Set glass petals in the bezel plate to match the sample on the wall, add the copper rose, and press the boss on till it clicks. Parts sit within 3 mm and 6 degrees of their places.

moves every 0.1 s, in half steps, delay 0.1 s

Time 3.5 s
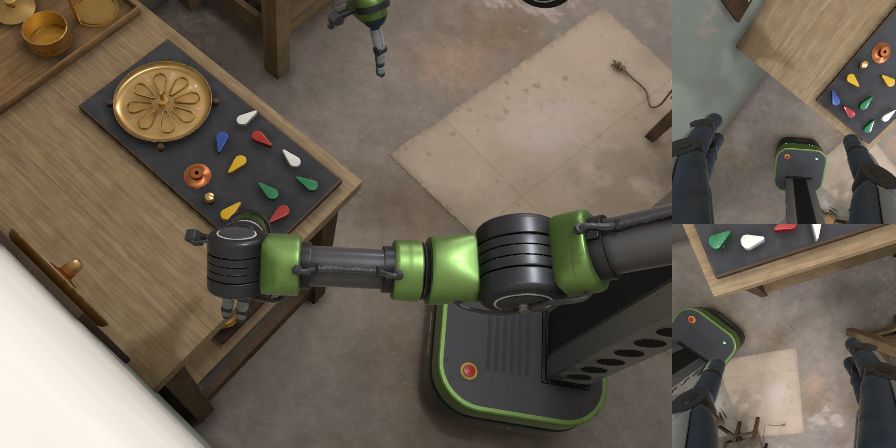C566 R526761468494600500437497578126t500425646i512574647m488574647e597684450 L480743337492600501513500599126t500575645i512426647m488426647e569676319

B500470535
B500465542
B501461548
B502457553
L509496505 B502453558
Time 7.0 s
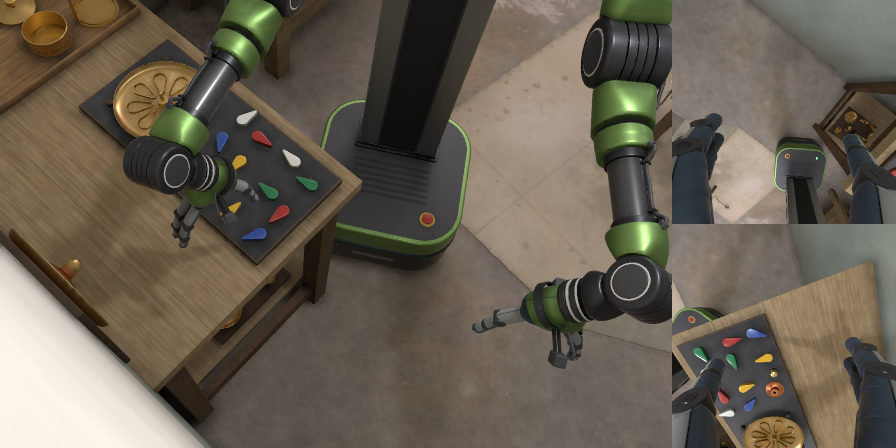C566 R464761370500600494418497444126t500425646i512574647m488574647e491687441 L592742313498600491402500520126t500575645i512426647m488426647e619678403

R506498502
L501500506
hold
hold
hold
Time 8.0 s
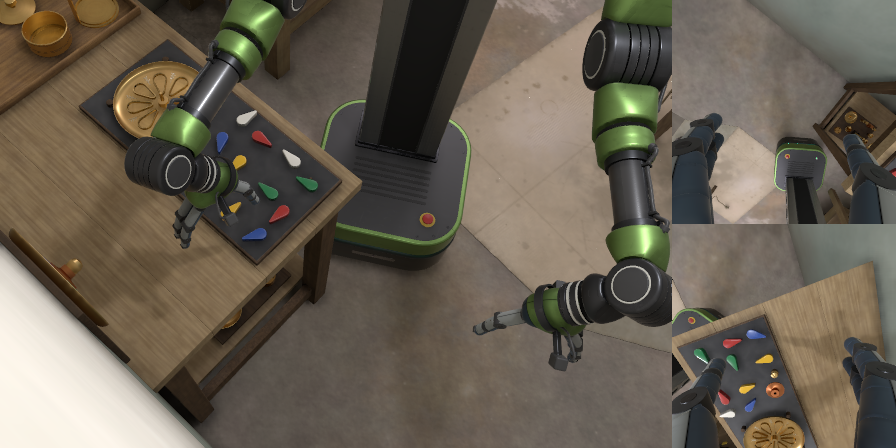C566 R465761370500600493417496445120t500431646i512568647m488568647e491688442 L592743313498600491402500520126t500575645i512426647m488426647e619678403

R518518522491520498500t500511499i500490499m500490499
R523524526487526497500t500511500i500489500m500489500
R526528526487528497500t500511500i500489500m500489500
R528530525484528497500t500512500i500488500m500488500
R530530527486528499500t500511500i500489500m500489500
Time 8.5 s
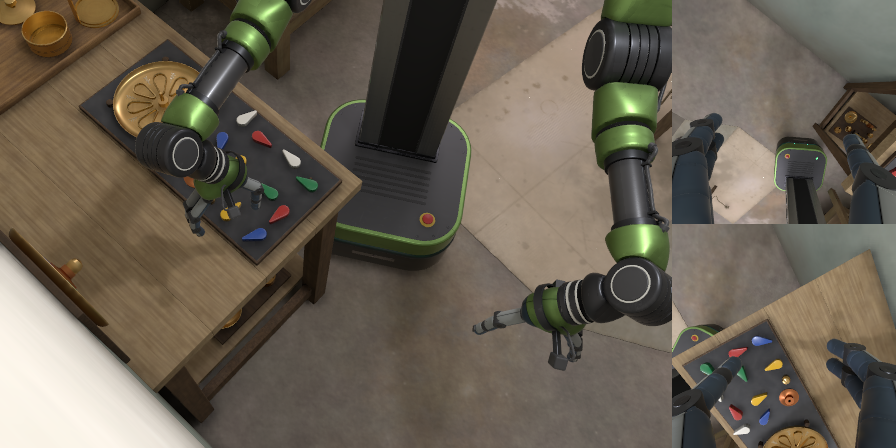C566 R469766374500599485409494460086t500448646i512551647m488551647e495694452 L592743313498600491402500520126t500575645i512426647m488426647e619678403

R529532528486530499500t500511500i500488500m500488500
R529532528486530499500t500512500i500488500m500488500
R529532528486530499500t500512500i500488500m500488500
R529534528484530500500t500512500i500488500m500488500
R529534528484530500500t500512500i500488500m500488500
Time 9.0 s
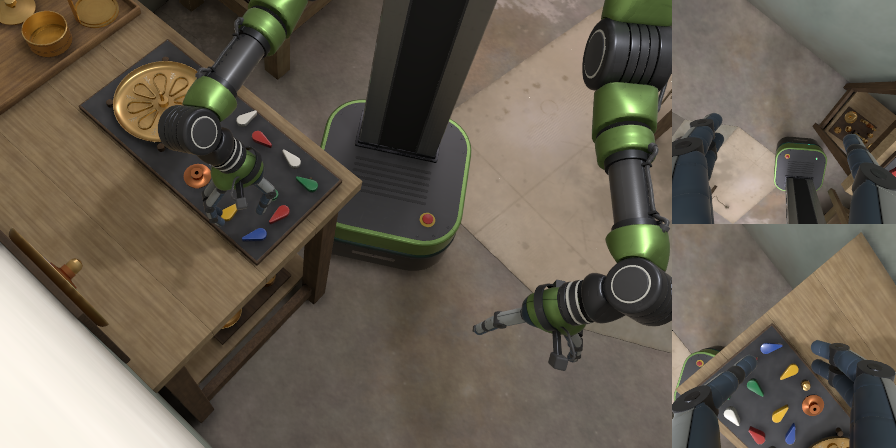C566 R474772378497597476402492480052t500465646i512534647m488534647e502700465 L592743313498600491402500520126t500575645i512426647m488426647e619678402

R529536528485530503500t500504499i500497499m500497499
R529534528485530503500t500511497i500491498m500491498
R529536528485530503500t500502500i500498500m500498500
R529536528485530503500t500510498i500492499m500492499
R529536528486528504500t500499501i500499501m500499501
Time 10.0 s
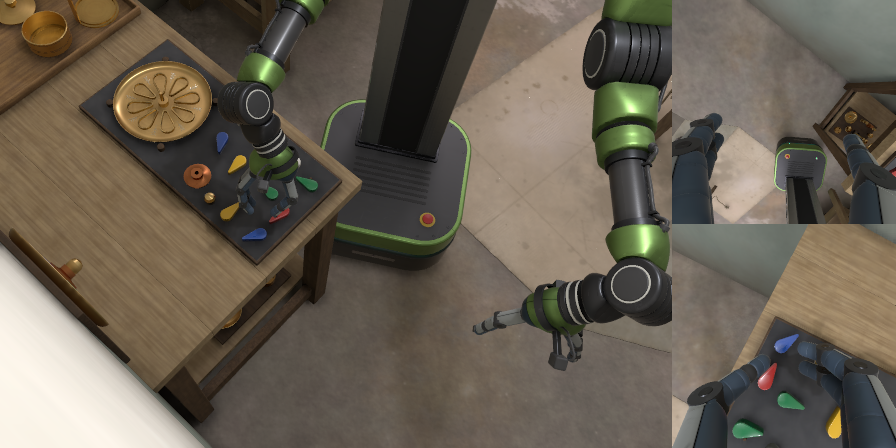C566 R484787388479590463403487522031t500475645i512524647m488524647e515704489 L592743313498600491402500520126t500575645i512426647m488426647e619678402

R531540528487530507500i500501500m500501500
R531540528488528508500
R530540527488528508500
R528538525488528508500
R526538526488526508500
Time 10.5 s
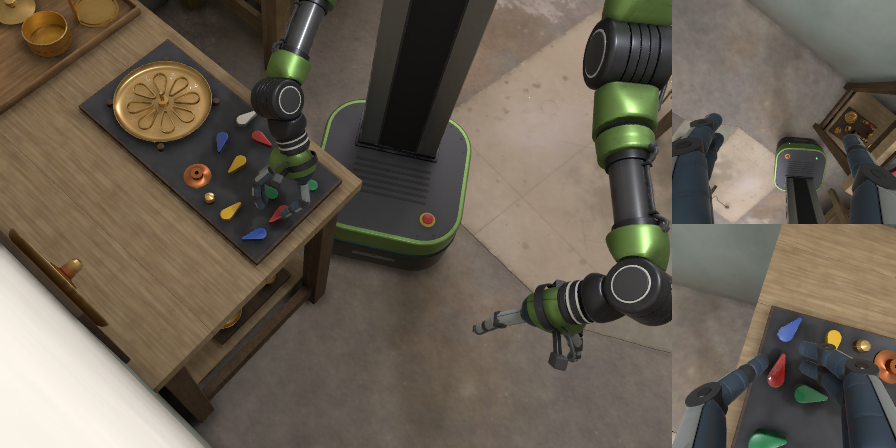C566 R489795393467586461411485542033t500474645i512524647m488524647e518704497 L592743313498600491402500520126t500575645i512426647m488426647e619678402

R522530520491520508500
R517524517493514505500
R512516510
hold
R506502502499502502500
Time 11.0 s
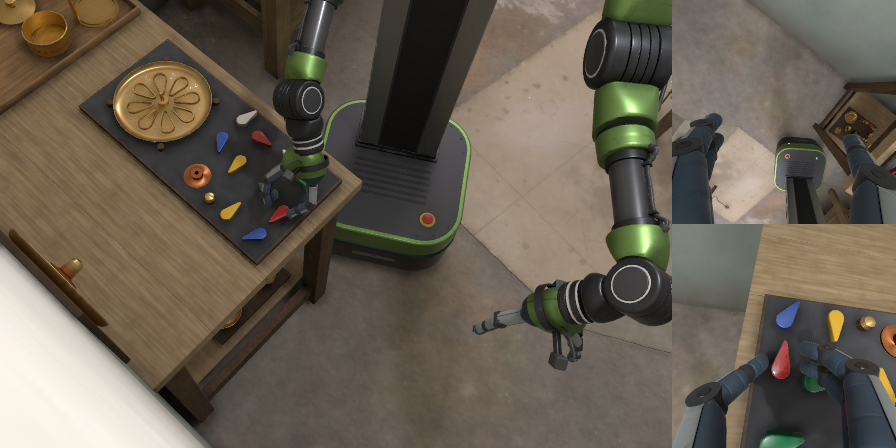C566 R492799395460583461416484551033t500474645i512525647m488525647e518704499 L592743313498600491402500520126t500575645i512426647m488426647e619677402

hold
hold
hold
R503522503
R503542503
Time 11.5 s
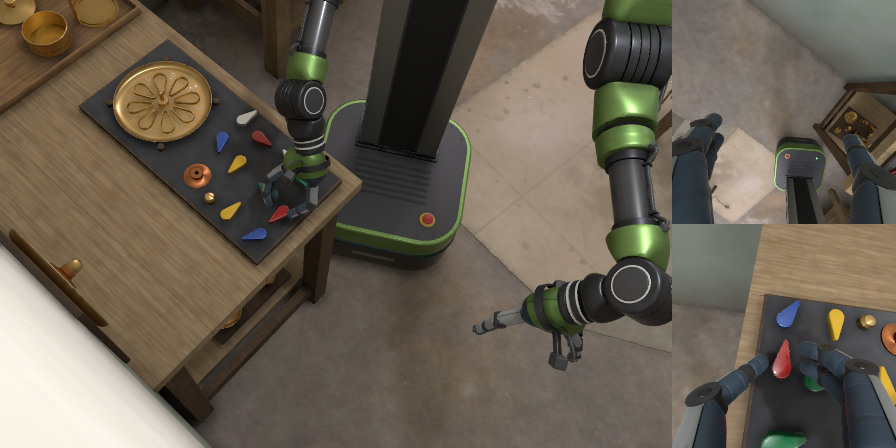C566 R492801395460583461416484552033t500474645i512525647m488525647e518704499 L592743313498600491402500520126t500575645i512426647m488426647e619677402

R503546503
R503536503 L502500504
hold
R503508503
hold
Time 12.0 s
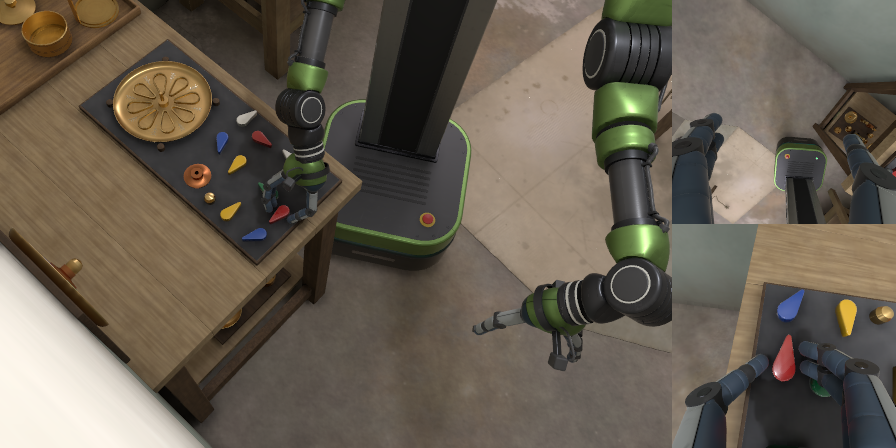C566 R492806395460583461416484552033t500475645i512525647m488525647e517704495 L592743313498600491402500520126t500575645i512426647m488426647e619678402

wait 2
R503502503
R503504503t500504500i500496500m500496500
Ri500495500m500495500
Rt500504500i500495500m500495500
Rt500504500i500495500m500495500
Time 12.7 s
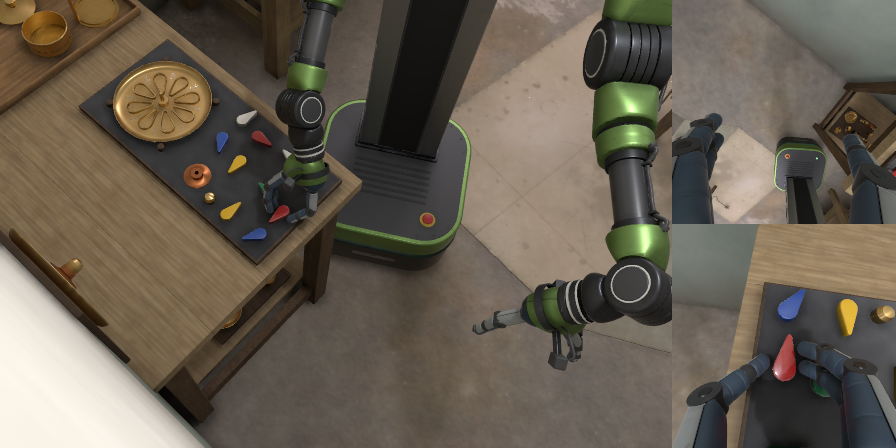C566 R492806395460583460416484552027t500477645i512521647m488521647e517704495 L592743313498600491402500520126t500575645i512426647m488426647e619678402

Rt500504500i500495500m500495500
Rt500504500
Rt500499500i500499500m500499500
Rt500503499i500498499m500496499
Rt500507497i500495498m500493497
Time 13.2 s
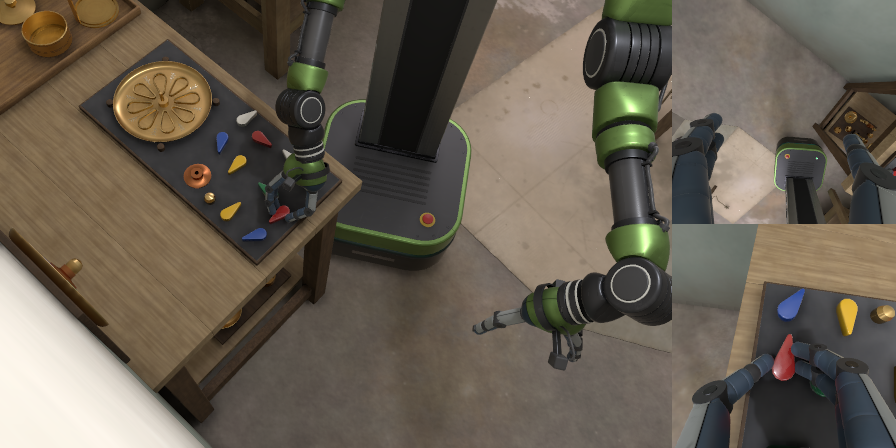C566 R492807395460583461416484552020t500480645i512516647m488518647e517704495 L592743313498600491402500520126t500575645i512426647m488426647e619678402

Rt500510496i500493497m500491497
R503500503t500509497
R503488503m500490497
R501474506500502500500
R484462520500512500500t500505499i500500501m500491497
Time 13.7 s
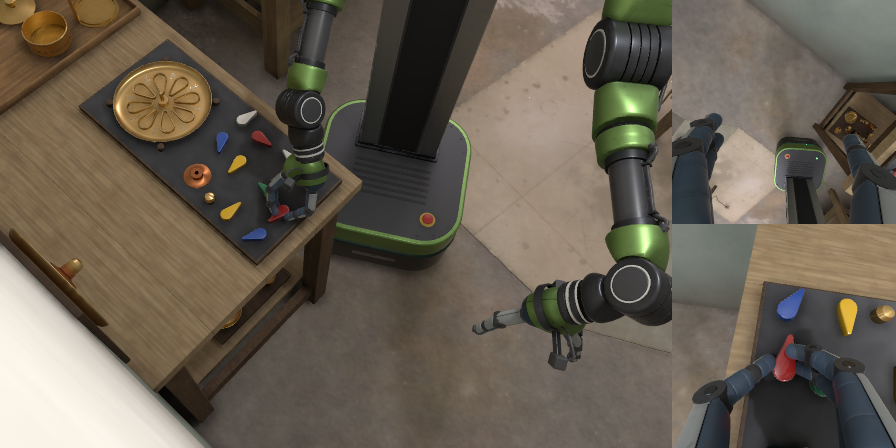C566 R492806395460583461416484552014t500483644i512510644m488518647e517704496 L592743313498600491402500520126t500575645i512426647m488426647e619678402

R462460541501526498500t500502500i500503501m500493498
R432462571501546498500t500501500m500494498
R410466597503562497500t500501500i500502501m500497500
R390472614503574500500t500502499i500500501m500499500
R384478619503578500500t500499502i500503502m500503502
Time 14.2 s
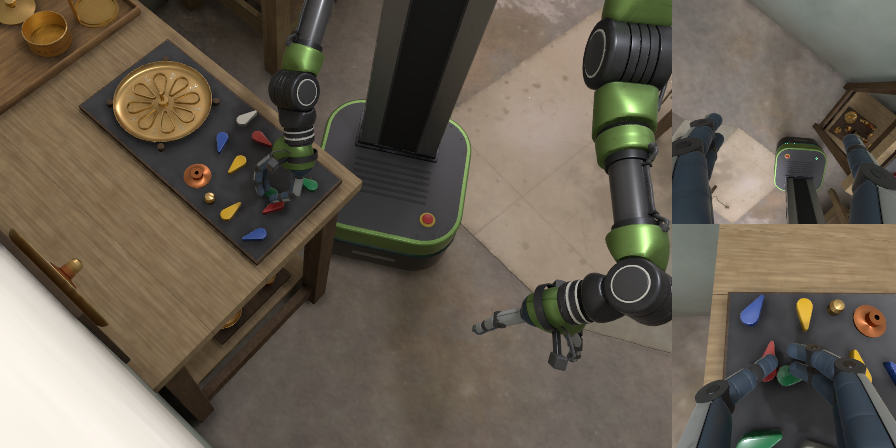C566 R480799407453584473431485571010t500485644i512512645m488512645e522703507 L592743313498600491402500520126t500575645i512426647m488426647e619678402

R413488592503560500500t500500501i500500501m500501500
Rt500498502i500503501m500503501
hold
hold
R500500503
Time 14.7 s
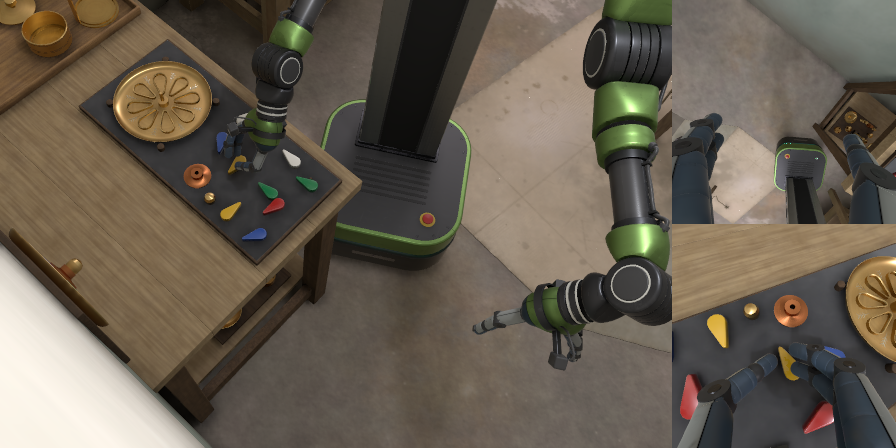C566 R467797421448585489456484588014t500484646i512515647m488515646e526702509 L592743313498600491402500520126t500575645i512426647m488426647e619677402

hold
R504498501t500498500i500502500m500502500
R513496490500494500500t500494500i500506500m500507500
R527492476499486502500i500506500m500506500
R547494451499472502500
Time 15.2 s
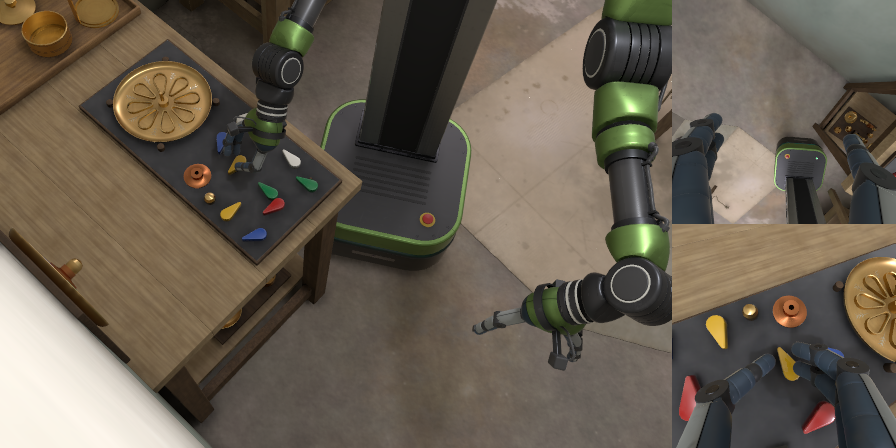C566 R468796420448585488454484587023t500479646i512519647m488519646e526702509 L592743313498600491402500520126t500575645i512426647m488426647e619677402

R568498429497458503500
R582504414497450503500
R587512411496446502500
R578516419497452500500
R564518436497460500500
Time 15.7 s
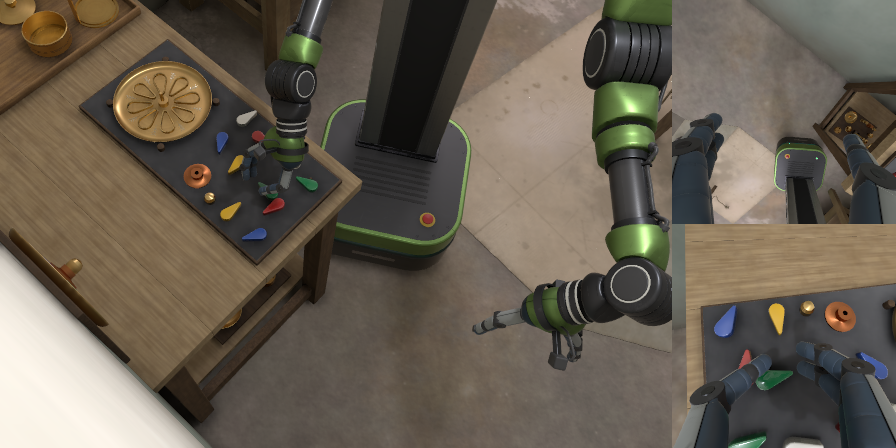C566 R482797404452583472430484570026t500478646i512521647m488521646e520703505 L592743313498600491402500520126t500575645i512426647m488426647e619677402

R544514458497474500500
hold
R512504492500494500500
hold
R504500501
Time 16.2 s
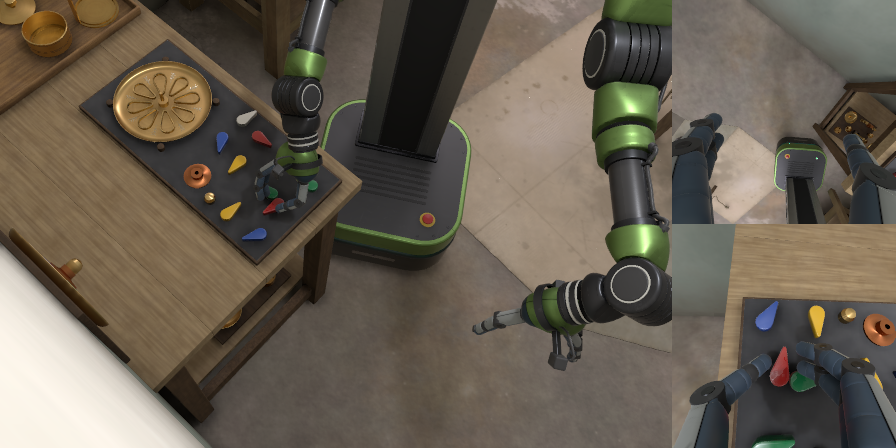C566 R487799398456583466423484561026t500478646i512521647m488521646e518704501 L592743313498600491402500520126t500575645i512426647m488426647e619678402

hold
Rt500499500i500501500m500502500
R498496490503506497500t500497500i500503500m500503500
R490490474505516491500m500503500
R477488446511530480500
R466492418517546470500
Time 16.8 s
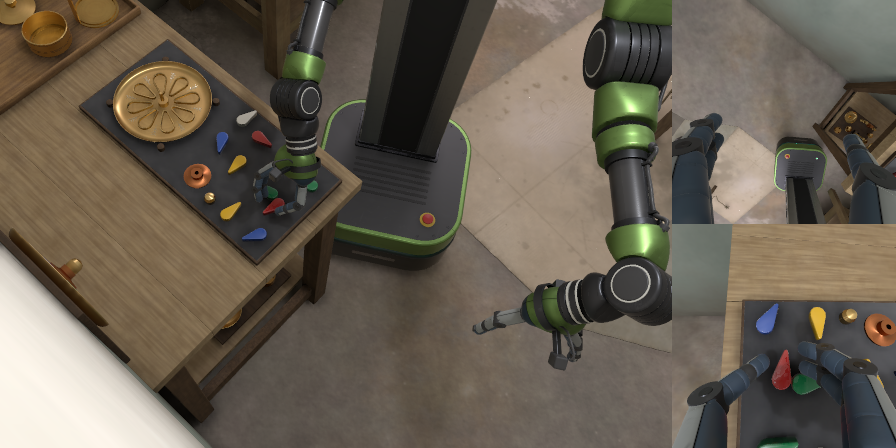C566 R485799395457585471426486566032t500475646i512524647m488524646e517704497 L592743313498600491402500520126t500575645i512426647m488426647e619678402

R462498413518548468500
R469504427514542473500
R481506454509528482500
hold
hold
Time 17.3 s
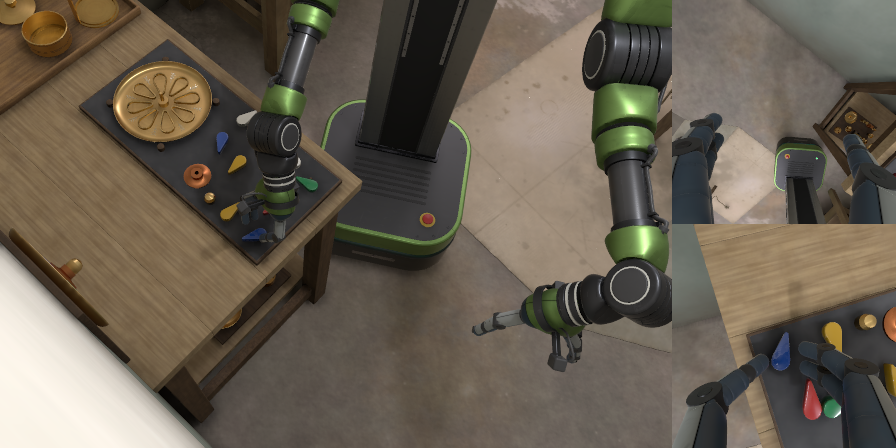C566 R479800382467594488443490581032t500475646i512524647m488524646e512704478 L591743313499600492402500520126t500575645i512426647m488426647e619678402

hold
hold
hold
hold
hold
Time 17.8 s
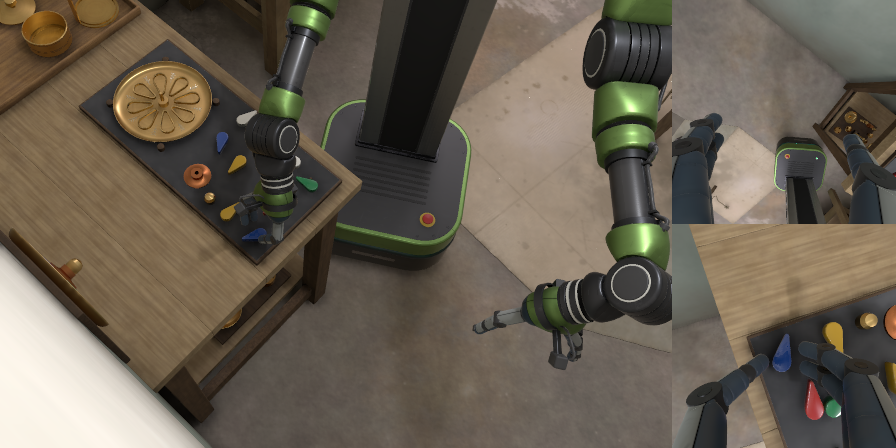C566 R479800382468594489443490582032t500475646i512524647m488524646e512703477 L592743313498600491402500520126t500575645i512426647m488426647e619678402

hold
R506498502
hold
hold
hold
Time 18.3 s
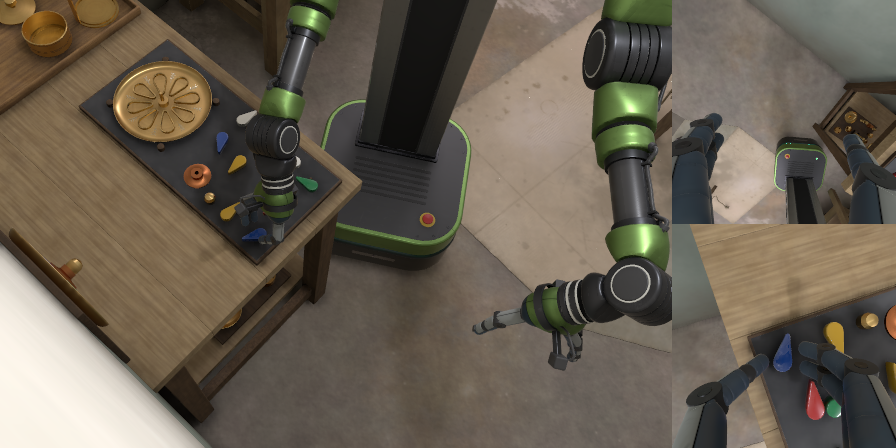C566 R480799382468594489443490582032t500475646i512524647m488524646e512703477 L592743313498600491402500520126t500575645i512426647m488426647e619678402

R502522501
R502542501
R500546503
R502536504
hold
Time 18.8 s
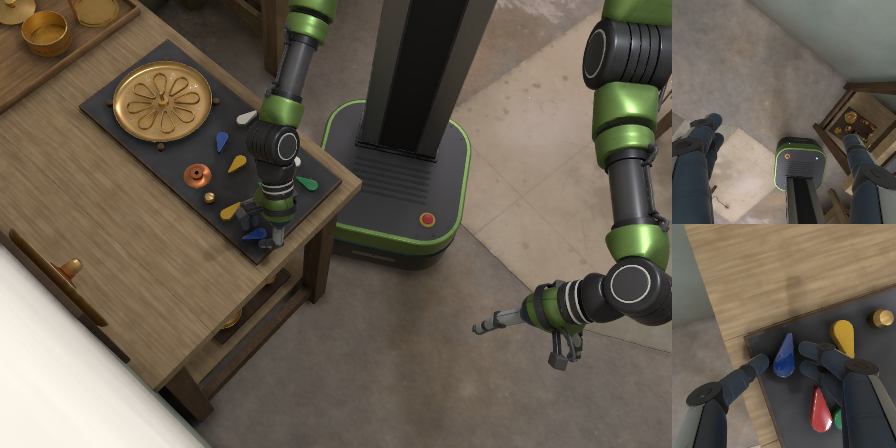C566 R479806382468594489443490582032t500475646i512524647m488524646e510703473 L592743313498600491402500520126t500575645i512426647m488426647e619678402

hold
hold
Rt500499500
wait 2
Rt500504500i500495500m500495500
hold
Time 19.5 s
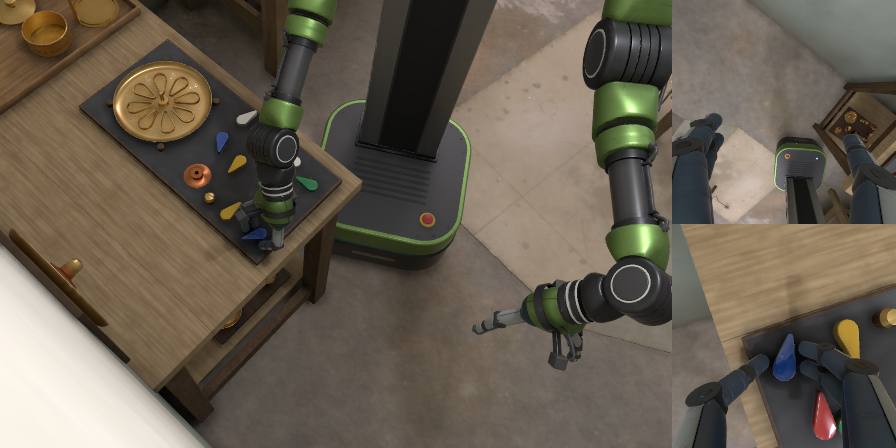C566 R479807382468594488443491582032t500475645i512524647m488524646e510703472 L592743313498600491402500520126t500575645i512426647m488426647e619678402

Rt500504500i500495500
Rt500504500i500495500m500495500
Rt500504500
Rt500501500i500499500m500499500
Rt500504499i500496499m500497499
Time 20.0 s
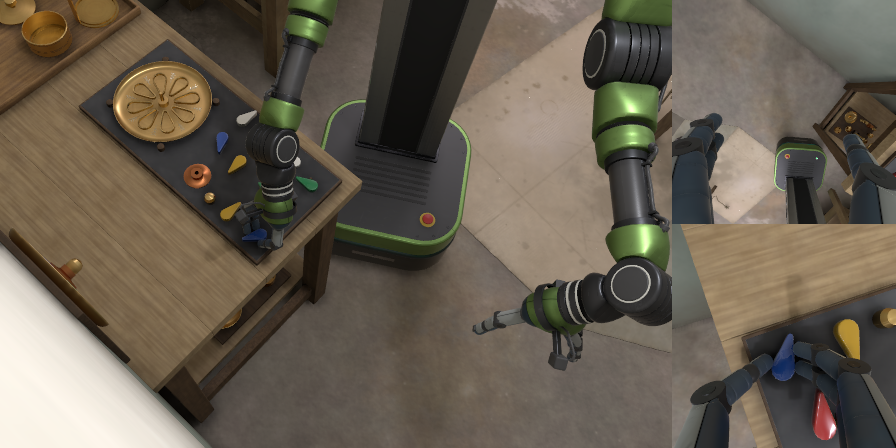C566 R479807382468594488443491582021t500480645i512517647m488518647e510703472 L592743313498600491402500520126t500575645i512426647m488426647e619678402

Rt500508497i500494498m500494498
Rt500510496i500492497m500492497
Rt500509497
R505494504i500493497m500491497
R505482504i500494498
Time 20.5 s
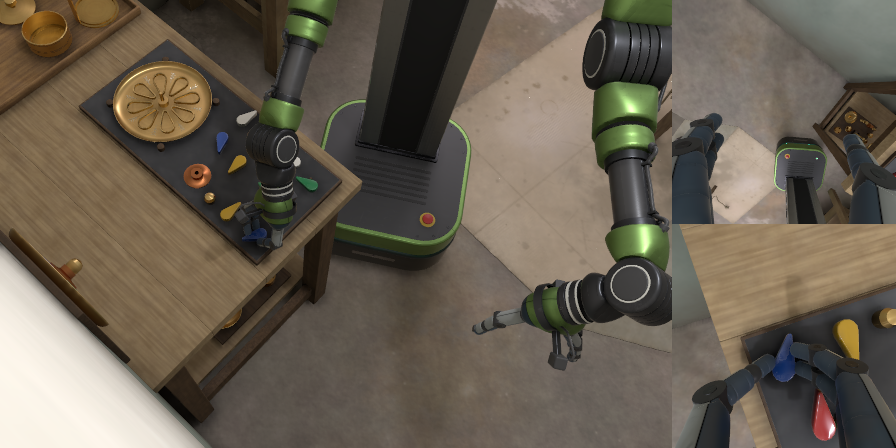C566 R479807382467594489443490582017t500482644i512515645m488518646e510703472 L592743313498600491402500520126t500575645i512426647m488426647e619678402

R499474507500492500500
R490472515500480500500t500506498i500498500
R479478527500460500500t500505499i500499500m500493498
R469482539499442502500
R461484548496426505500
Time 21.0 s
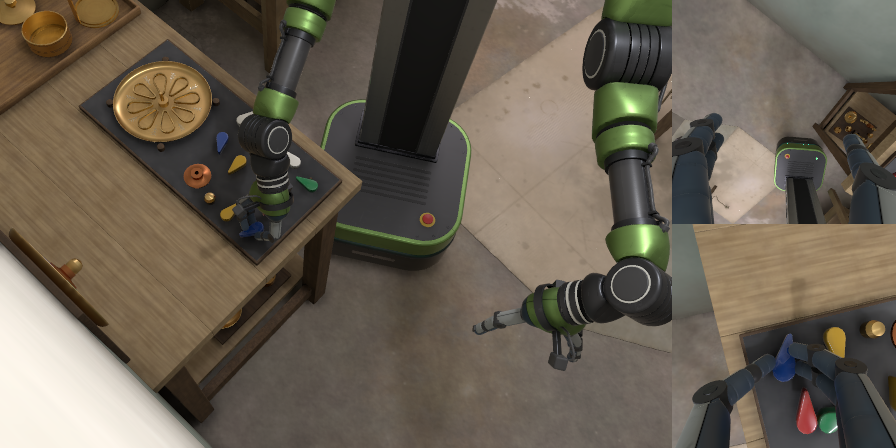C566 R476803385470594484430490571017t500482644i512514646m488518646e511703478 L592743313498600491402500520126t500575645i512426647m488426647e619678402

R456486552495416506500t500506498m500492497
R453488555497412507500t500507498i500497499m500491497
R453490555498410509500t500508497m500490497
R453490555500410510500i500496499
R452492556500410510500t500508497m500489496
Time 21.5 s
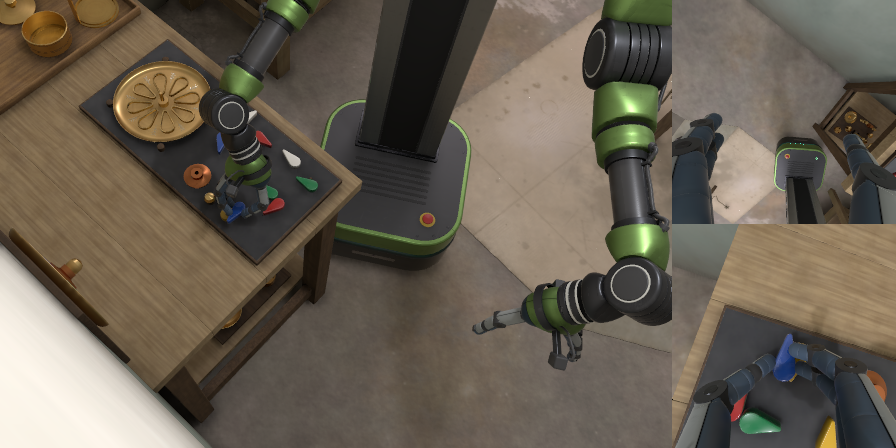C566 R467800395480592466403487520016t500483644i512514646m488518647e508704480 L592743313498600491402500520126t500575645i512426647m488426647e619678402

R451492558501410511500
R448492558502410514500
R450494560504410514500
R449494557506412515500
R451496558507412513500
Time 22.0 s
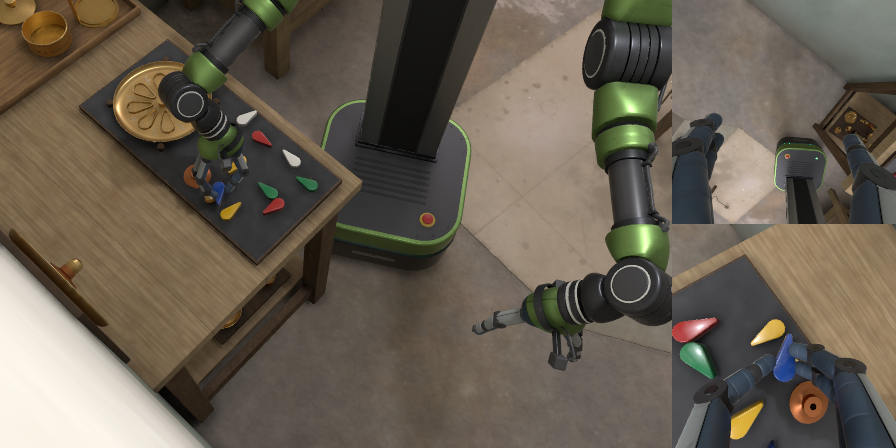C566 R457799406496591459410479461016t500483644i512513646m488518646e501702476 L592743313498600491402500520126t500575645i512426647m488426647e619678402

R449494557509410515500
R448496558510410513500
R448496558512410514500
R448496558513410513500
R448496558513410513500
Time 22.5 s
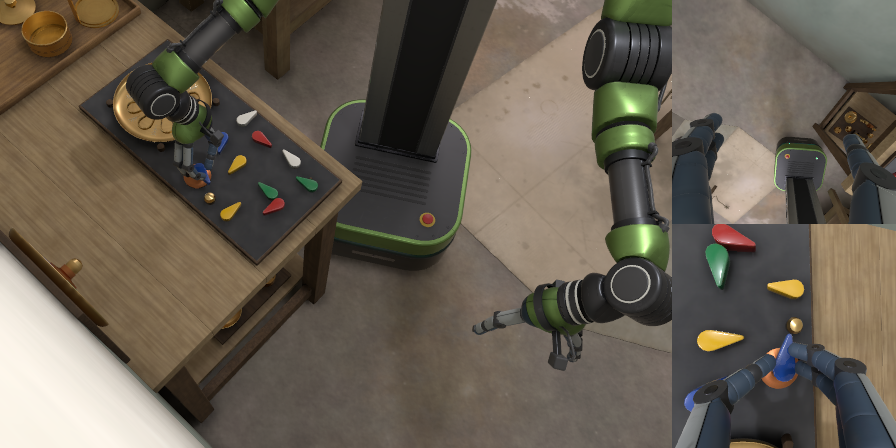C566 R447799417512593466451476416016t500483644i512513646m488518646e493700471 L592743313498600491402500520126t500575645i512426647m488426647e619678402

R446496557514410511500
R446496557512410510500
R448496555514410508500
R448496555514410508500
R448498555513410506500
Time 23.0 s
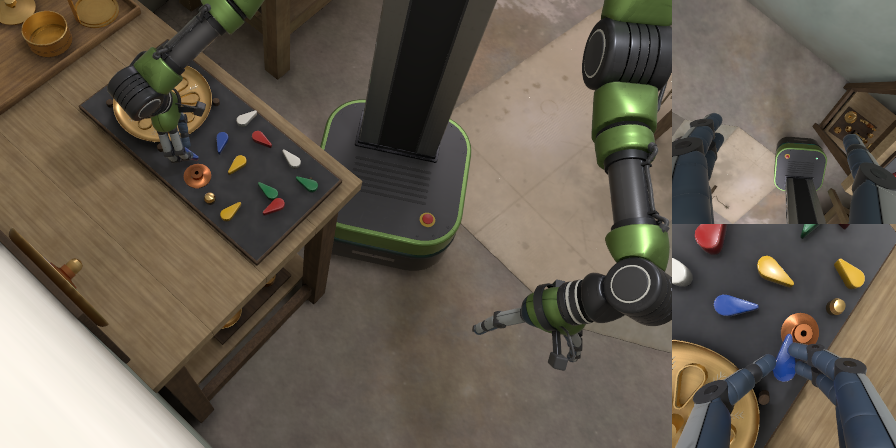C566 R436799429523596486515483403016t500483644i512513646m488518646e487697468 L592743313498600491402500520126t500575645i512426647m488426647e619678402

R446498554513408506500
R446498554513408503500
R448500555512408502500
R446500554510410500500
R448502555509410502500
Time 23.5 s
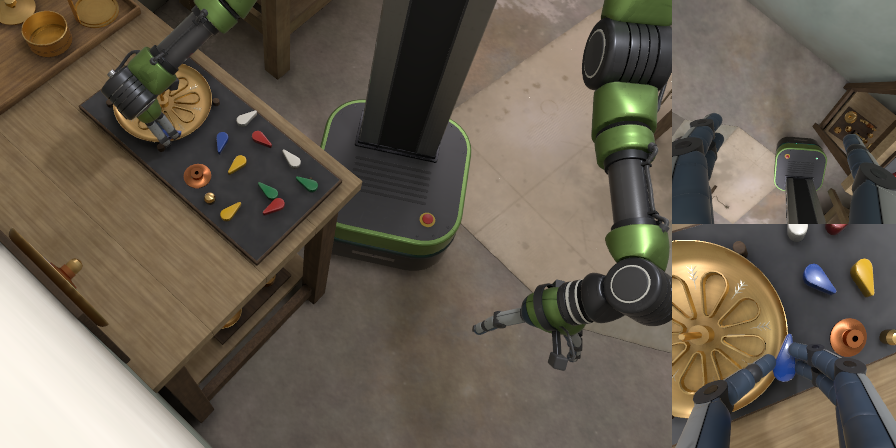C566 R426799439525597507565488425016t500483644i512513646m488518646e485696467 L592743313498600491402500520126t500575645i512426647m488426647e619678402

R449502554507412501500
R453504552504416501500
R461504543503428500500
R470506535502444501500
R481506523502462501500
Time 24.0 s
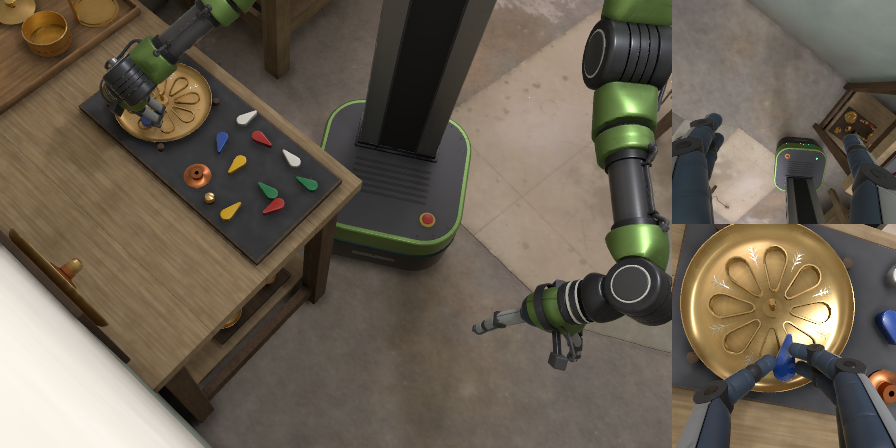C566 R416801448518596522594490469016t500483644i512513646m488518646e486698472 L592743313498600491402500520126t500575645i512426647m488426647e619678402

Rt500506499i500498500
Rt500504499i500499500m500490496
R502498504499496502500
Ri500499500m500491497
Ri500501500
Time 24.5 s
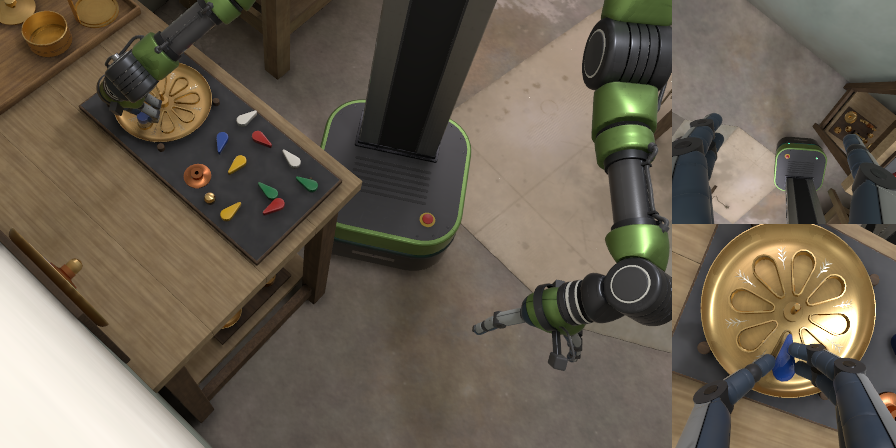C566 R414801450515596524597490478017t500482645i512513646m488517646e487698473 L592743313498600491402500520126t500575645i512426647m488426647e619678402

hold
R503500505
R502508507500504503500
R502514507t500506498i500499500
R503516505502504501500
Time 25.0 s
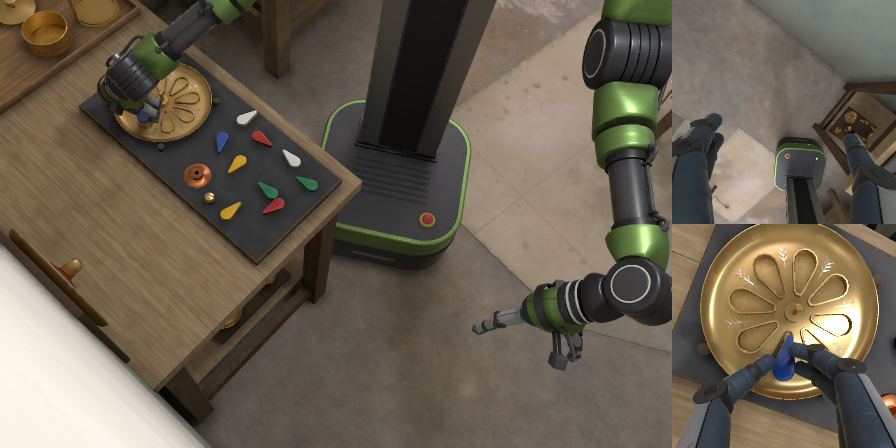C566 R414803450515596524597491477017t500482645i512514646m488517646e486698472 L592743313498600491402500520126t500575645i512426647m488426647e619678402

R505512504506502499500
R506508505509502495500
R506502505509500495500t500503499m500496499
R508498506t500499500i500500501m500499500
R509496508504500498500t500498500i500501500m500501500
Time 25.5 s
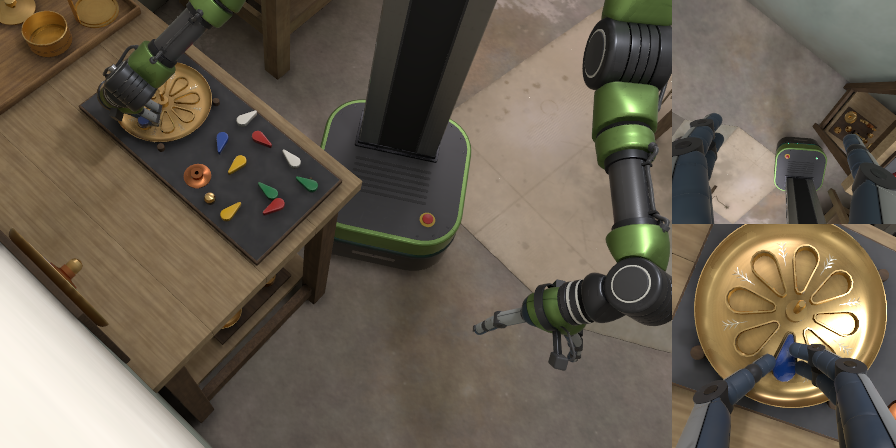C566 R414805450517594528596490475017t500482645i512514646m488519647e479694467 L592743313498600491402500520126t500575645i512426647m488426647e619678402

Rt500497500i500503500m500502499
Rt500496500i500505500m500503499
hold
Rt500498500i500504501m500503500
R508490506i500503501m500501500
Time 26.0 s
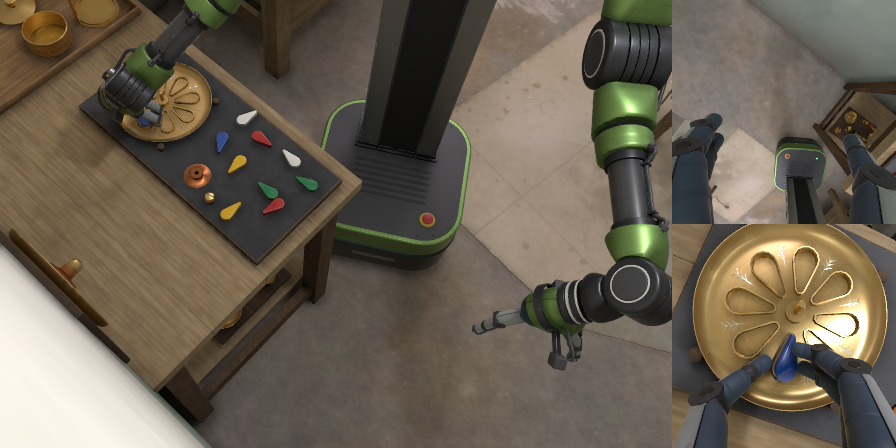C566 R414806450518594529596490475025t500478645i512518646m488522646e478693466 L591743313498600491402500520126t500575645i512426647m488426647e619678402

hold
Ri500501500m500499500
Ri500503500
Rt500499501m500500501
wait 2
Rt500499500
R508490506
R506478505t500499500
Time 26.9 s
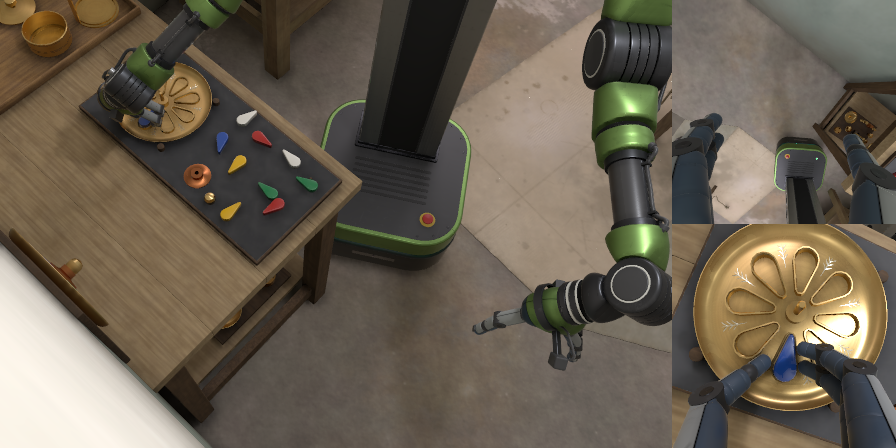C566 R414806451518594529596490475029t500477645i512523646m488523647e478693467 L592743313498600491402500520126t500575645i512426647m488426647e619678402

R509466502499502502500t500497500i500502500m500502499
R527464499500514500500t500498500
R552470493500528500500m500502500
R582478484501548498500
R608484477501566498500
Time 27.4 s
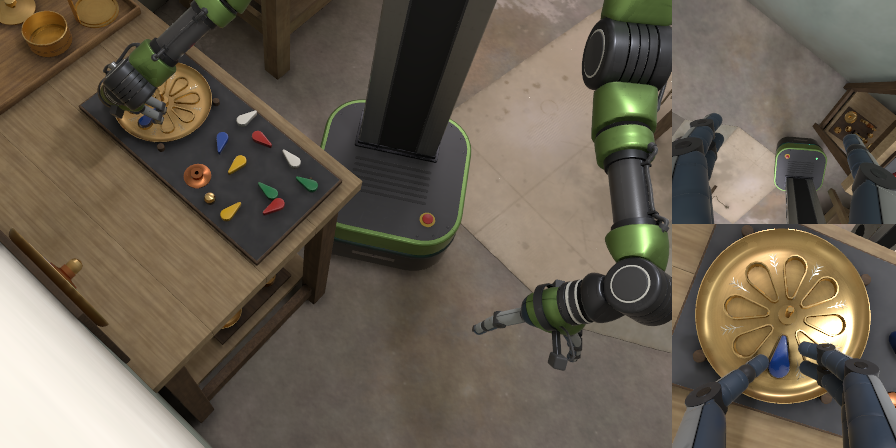C566 R418801450520594527594490467033t500474645i512524647m488524646e486697470 L592743313498600491402500520126t500575645i512426647m488426647e619678402

R625488469503578497500
R636490468503584497500
R640490466504588495500
R642492468502588494500
R642494468502588494500
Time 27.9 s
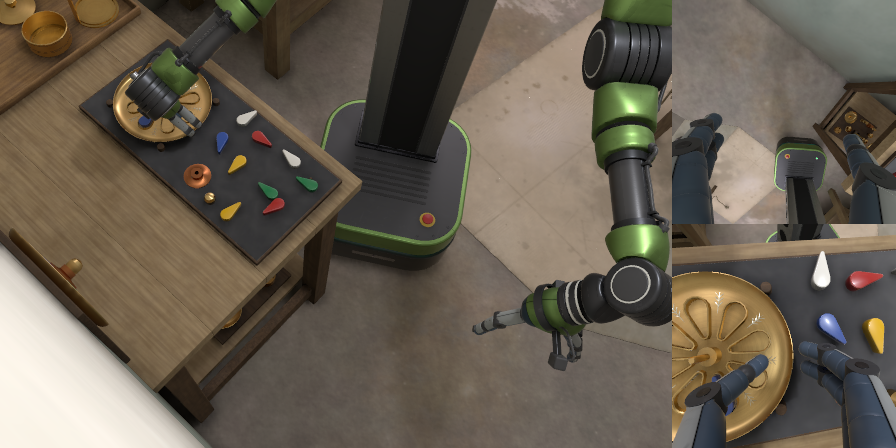C566 R442799443532594514563490423033t500474645i512524647m488525647e496701473 L592743313498600491402500520126t500575645i512426647m488426647e619678402

R642496468502588494500
R641496465501588493500
R641498465499590494500
R642498468499590494500
R642500468499588494500
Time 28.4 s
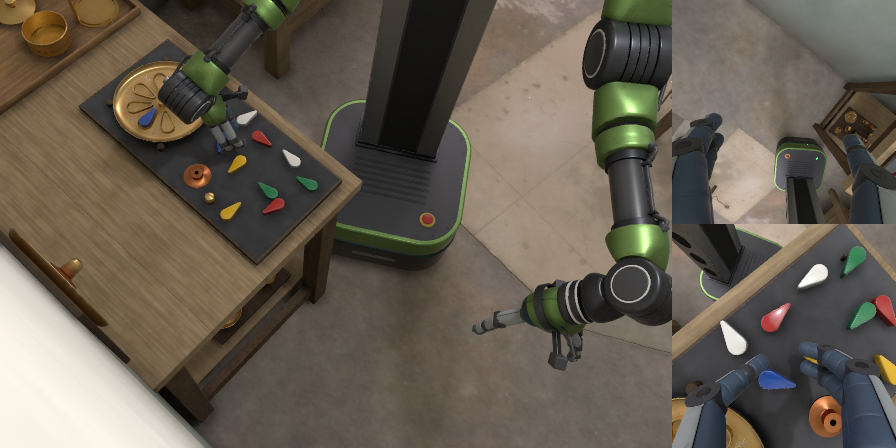C566 R470798435536593493509489401033t500474645i512524647m488525647e507704481 L592743313498600491402500520126t500575645i512426647m488426647e619678402

R635502470498584493500
R623504471497576495500
R600504478497564495500
R576504482497548495500
R547504489498530496500
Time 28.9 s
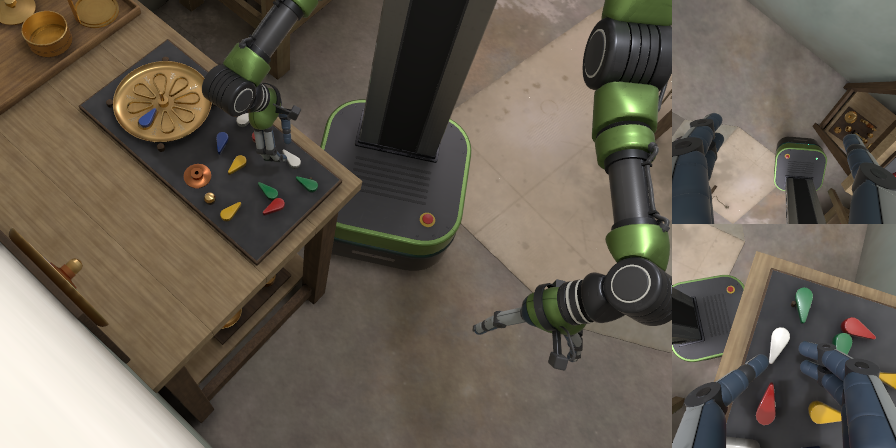C566 R494799429529592474458488410033t500474645i512524647m488525647e517704492 L592743313498600491402500520126t500575645i512426647m488426647e619678402

hold
R511502499
hold
hold
hold
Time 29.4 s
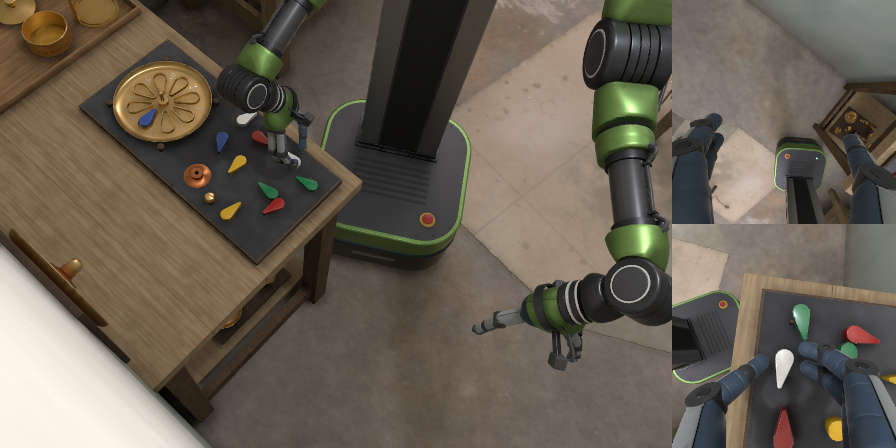C566 R498799427528591471449489415033t500474645i512524647m488525647e518704493 L592743313498600491402500520126t500575645i512426647m488426647e619678402

R502524501
R500544500500502500500
R500548500
R500538500
R502520501
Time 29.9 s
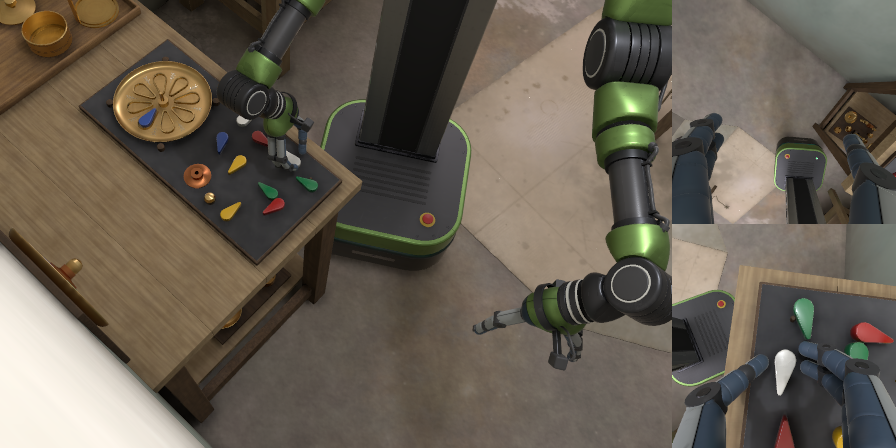C566 R497806427528591471449489415033t500474645i512524647m488525647e515704490 L592743313498600491402500520126t500575645i512426647m488426647e619678402

R503510503499500502500
hold
hold
Rt500499501
hold
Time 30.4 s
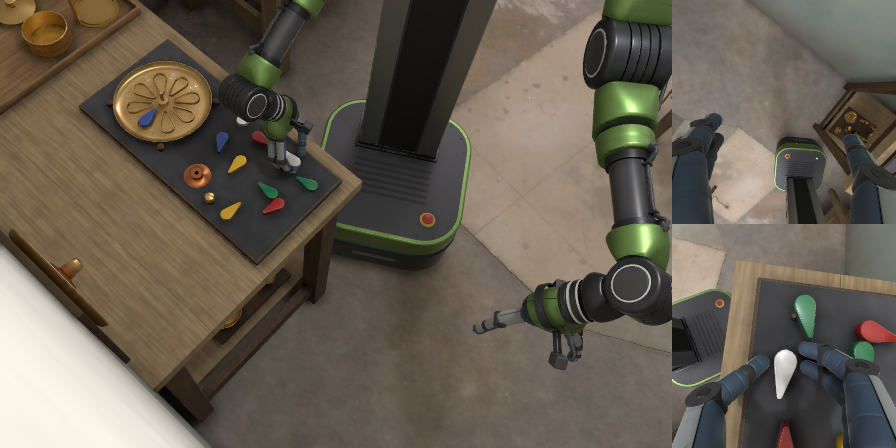C566 R497807427528591471449489415032t500475645i512524647m488525647e515704489 L592743313498600491402500520126t500575645i512426647m488426647e619678402

R502502501t500502501i500496500m500495500
Rt500504501i500495500
Rm500495500
Rt500505500i500495500m500494500
Rt500502500i500499500m500499500
Rt500505498i500497499m500496499
